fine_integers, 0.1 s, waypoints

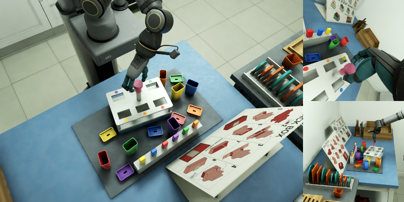R 465 -63 198, -1 0 -100, 19 -98 0, 43, tips 12 11 104, 17 66 105, 3 66 105. Base. Camera 817 -258 785, -40 29 -87, 56 83 2
46469,-6308,19798,-31245,-2950,102,4271,1198,1053,10435,1672,6577,10496,331,6591,10506,0,0,0

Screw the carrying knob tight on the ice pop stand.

46445,-6158,19714,-28606,-12896,41,4103,1275,1191,10436,1748,6594,10497,303,6577,10502,-9,1,0
